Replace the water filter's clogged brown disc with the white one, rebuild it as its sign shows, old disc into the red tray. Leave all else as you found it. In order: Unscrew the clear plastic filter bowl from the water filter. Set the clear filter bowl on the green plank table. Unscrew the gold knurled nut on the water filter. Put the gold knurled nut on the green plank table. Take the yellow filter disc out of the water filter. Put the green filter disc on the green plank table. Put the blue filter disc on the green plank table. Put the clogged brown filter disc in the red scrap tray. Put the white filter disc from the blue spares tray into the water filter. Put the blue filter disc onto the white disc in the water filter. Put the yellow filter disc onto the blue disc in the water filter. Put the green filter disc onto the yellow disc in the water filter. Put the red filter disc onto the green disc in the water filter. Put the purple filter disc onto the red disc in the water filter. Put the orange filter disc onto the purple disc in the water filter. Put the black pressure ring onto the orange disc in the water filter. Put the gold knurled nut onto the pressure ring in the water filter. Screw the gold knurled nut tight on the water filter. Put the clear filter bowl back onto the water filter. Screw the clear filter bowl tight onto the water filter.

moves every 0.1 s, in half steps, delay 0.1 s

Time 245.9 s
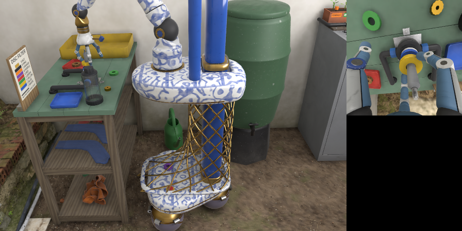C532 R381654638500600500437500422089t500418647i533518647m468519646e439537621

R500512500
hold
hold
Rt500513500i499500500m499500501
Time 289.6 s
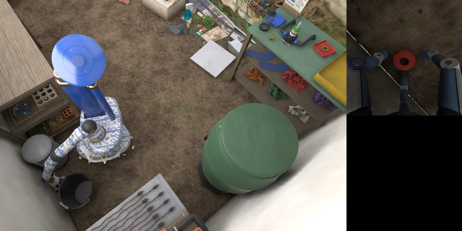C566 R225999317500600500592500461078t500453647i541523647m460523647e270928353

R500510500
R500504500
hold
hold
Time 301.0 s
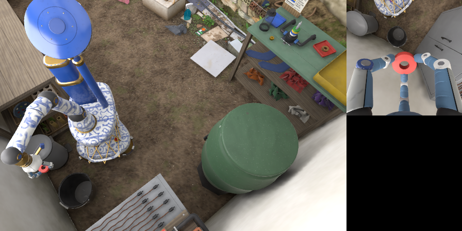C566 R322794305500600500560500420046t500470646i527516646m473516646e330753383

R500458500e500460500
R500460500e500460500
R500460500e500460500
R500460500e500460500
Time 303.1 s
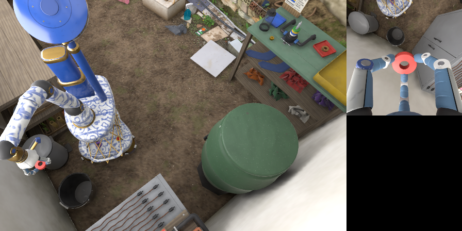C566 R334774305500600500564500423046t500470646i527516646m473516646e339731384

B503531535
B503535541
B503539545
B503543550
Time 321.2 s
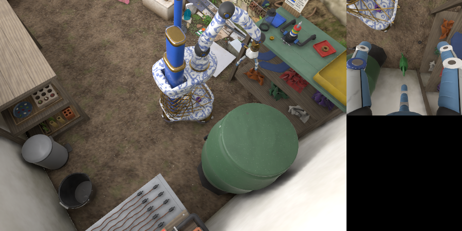C566 R634851511500600500597500523142t500418647i571541647m429541646e573734518

R501602479
R497602480
R494602483501504498500
R488600484501508498500
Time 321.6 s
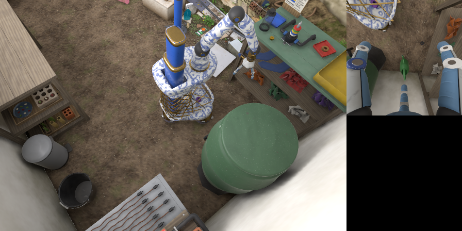C566 R633873507500600500598500521142t500418647i571541647m429541646e589742516

R482598484500512498500
R476596487500514498500
R470594489501518498500
R467592490501520498500
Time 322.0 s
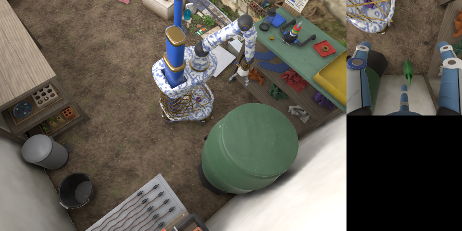C566 R628895503501600500599499511142t500418647i571541647m429541646e604754510

R461592491500522498500
R457588494499526496500
R453584495501530496500
R447582495501532496500
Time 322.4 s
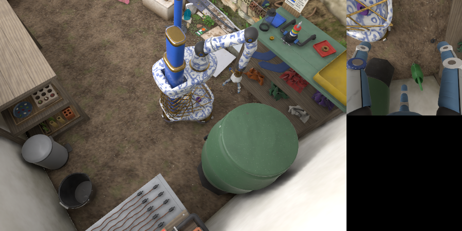C566 R619914502502600500600498491142t500418647i571541647m429541646e614770499

R446578497499532496500
R444576500499532496500
R440576499500534498500
R440574499500536498500
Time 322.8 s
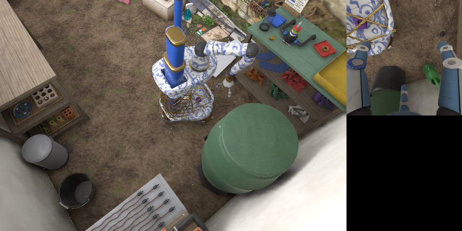C566 R606931501504600498594495466142t500418647i571541647m429541646e619790485

R440574500499536496500
R440574499499536496500
R442572498499534496500
R449562500499528496500
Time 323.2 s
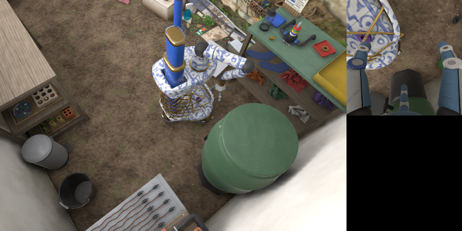C566 R594948501506600496581493442142t500418647i571541647m429541646e616814473

R459550500500524498500e469574460
R477528500
R494508500500504500500
hold
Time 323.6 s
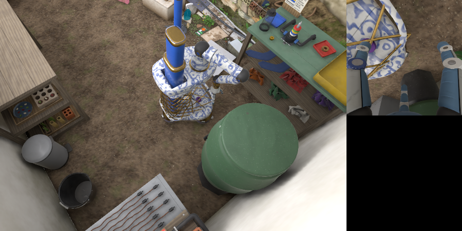C566 R588955501506600495574492434142t500418647i571541647m429541646e612825467

R500498500
hold
hold
Re485506483
Re462514456
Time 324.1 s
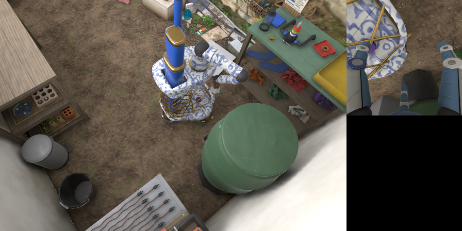C566 R588955501506600495574492434142t500418647i571541647m429541646e611825466

Re440520435
Re427526430
Re417532432
R500500498e416536443
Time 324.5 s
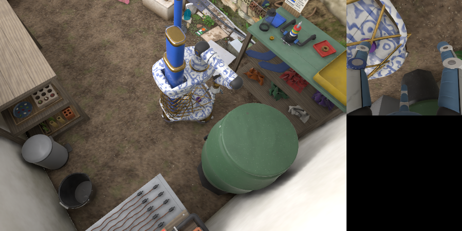C566 R588954501505600495574492434142t500418647i571541647m429541646e596830452

R500502498500500498500e411540450
R490500500500498498500e425536465
R469498501497494497500e458522482
R453496501497492495500
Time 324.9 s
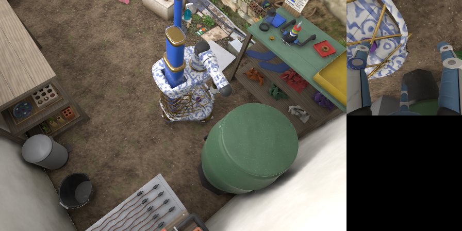C566 R584954501507600494576490436142t500418647i571541647m429541646e582837444

R443494504497490495500
R451494504497492495500
R474498502
hold
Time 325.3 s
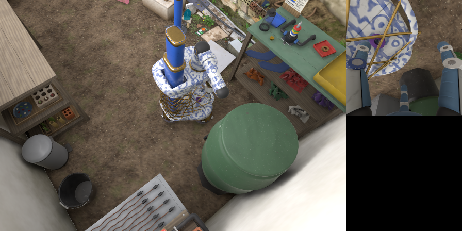C566 R576953501511599492579487440142t500418647i571541647m429541646e578840443

hold
hold
R484506496498496499500
R467512490495490497500e481516497
R458514488495488497500
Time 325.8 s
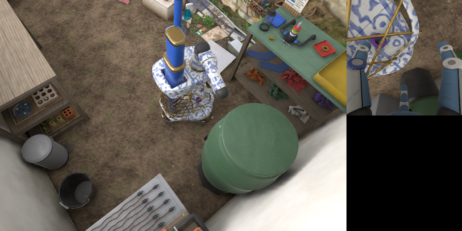C566 R574954501512599491580486442142t500418647i571541647m429541646e576842443

R458516488497490495500
R465522490497492497500
R472530497498494499500
R480538503e484534508
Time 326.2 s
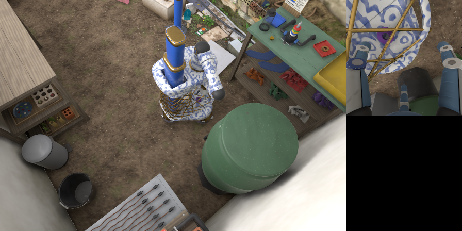C566 R566959498515598490583482448142t500418647i571541647m429541646e572847444

R486542503
R491542506500500500500
R491538506
R495522503
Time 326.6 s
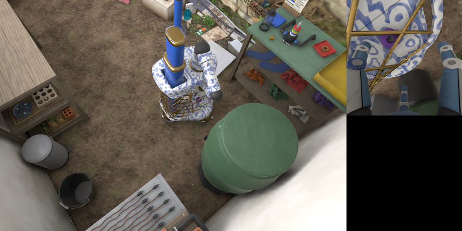C566 R563968500516598490584481449142t500418647i571541647m429541646e570854446

R498508500
hold
hold
R502512500
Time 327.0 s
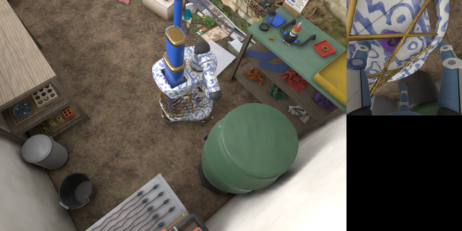C566 R562970500515598490584481448142t500418647i571541647m429541646e570855447

R503528497501500498500
R505534497e490518509
R507534496e492518510
R510528498e499514511
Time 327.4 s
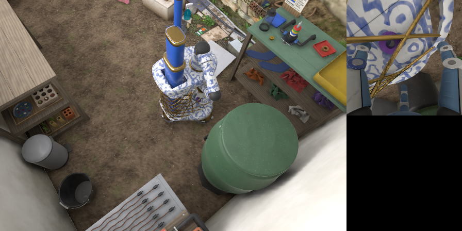C566 R563976499517598490583481448142t500418647i571541647m429541646e568859449

R512522499e504510507
R515512502e508506506
R519502503e511500503
R521498501e511496501
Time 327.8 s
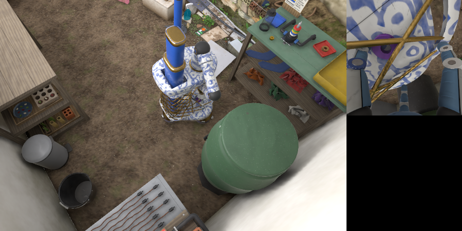C566 R566980499516598490583481448142t500418647i571541647m429541646e570860450

R520500497e511494501
R522500497e511494501
R520498499e510494500
R514490499e508492498
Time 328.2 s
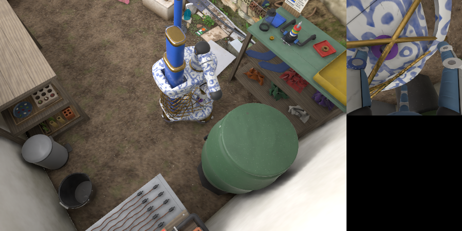C566 R571980499516598490583481448142t500418647i571541647m429541646e572859450

R508480500e507488494
R499466504e503482489
R491454506e500476485
R489450505e500474485
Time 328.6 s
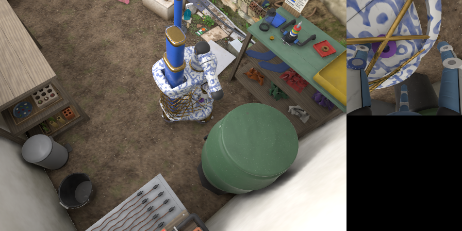C566 R572974500516598490584481448142t500418647i571541647m429541646e573855448

R491456504e501478487
R495472503e500486492
hold
hold
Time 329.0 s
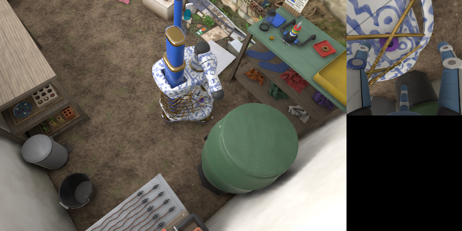C566 R570966500516598490584481448142t500418647i571541647m429541646e573851446

hold
R500520500
R501538498
R501544498
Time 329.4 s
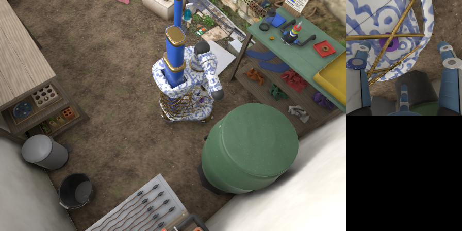C566 R570969500516598490583481448142t500418647i571541647m429541646e573854448

R501544496e493526514
R503540497e493522512
R507532496e498516509
R511516495e503506505
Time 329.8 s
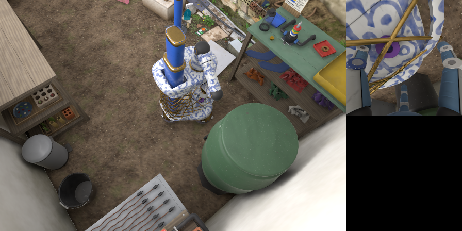C566 R571979500517598490583481448142t500418647i571541647m429541646e572859450

R514504497e506498500
Re504496499
hold
hold
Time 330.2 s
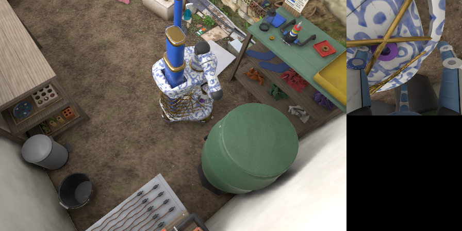C566 R573980499516598490583481448142t500418647i571541647m429541646e573858450

hold
R496480501
R493462504
R493454506
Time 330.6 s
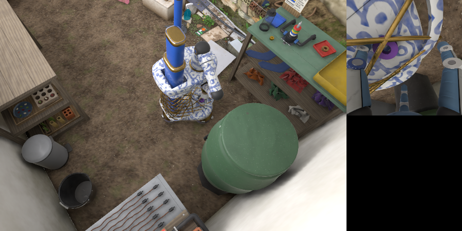C566 R572976499517598490583481448142t500418647i571541647m429541646e573856449

R491452506e500476485
R491452506e496476484
R492454502500502500500e496474484
R501466487501518504500e489470480
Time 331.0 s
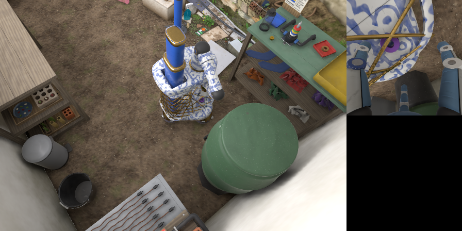C566 R570965500516598490583481448142t500418647i571541647m429541646e573850446

R509480469504536507500e477466475
R514496457508548508500e468464473
R515506453508554508500e463468474
R513516453508554506500
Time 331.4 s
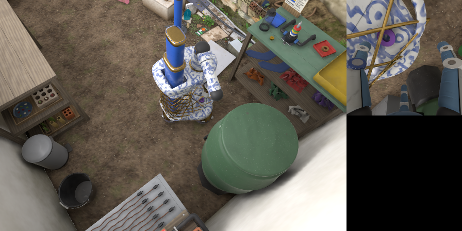C566 R573964492507599491562488423142t500418647i571541647m429541646e567843440

R509524463507546504500
R503534481505526503500
R500540494
R500544500e493534512
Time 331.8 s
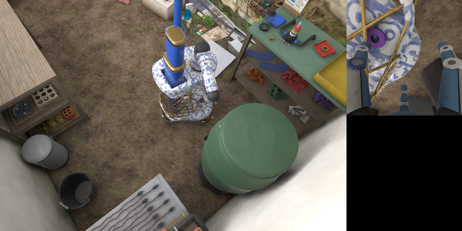C566 R574971487503600493544493411142t500418647i571541647m429541646e563845440

R499544502
R498536500
R498528500
R498524500
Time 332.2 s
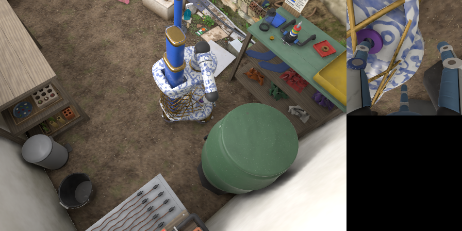C566 R573979487503600493544493411142t500418647i571541647m429541646e562852443

R498520500
hold
R500502500
R508500498
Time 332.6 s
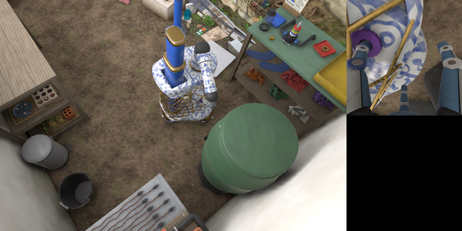C566 R573982487503600493544493411142t500418647i571541647m429541646e562853444

R513500495
R515500492
R515500492
R516498492
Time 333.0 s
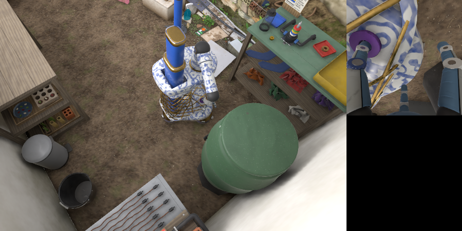C566 R576982486503600493545493411142t500418647i571541647m429541646e565853444

R516498492
R515500494
R513500495e502498500
R509500496
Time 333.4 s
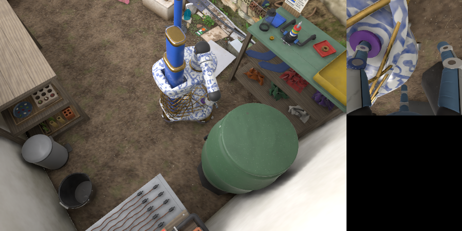C566 R579982485503600493545493411142t500418647i571541647m429541646e567852444

R503496497
R500478500
R498458500
R498446500
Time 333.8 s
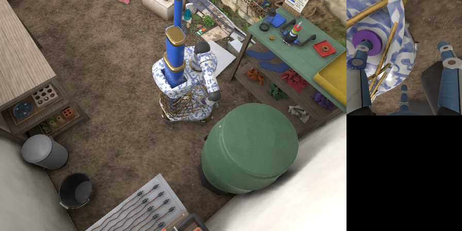C566 R580977484503600493544493411142t500418647i571541647m429541646e567848442

R499444502e495460481
R492454518502502501500
R484466535504506501500
R477482547504508501500
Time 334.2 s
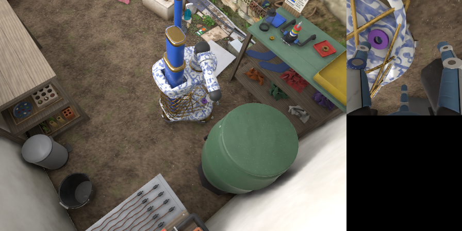C566 R578967488503600495543494410142t500418647i571541647m429541646e566842439

R473494556504508501500
R471500559505508503500e482536511
R471500559505506503500e481538513
R473500556505506503500e483536515
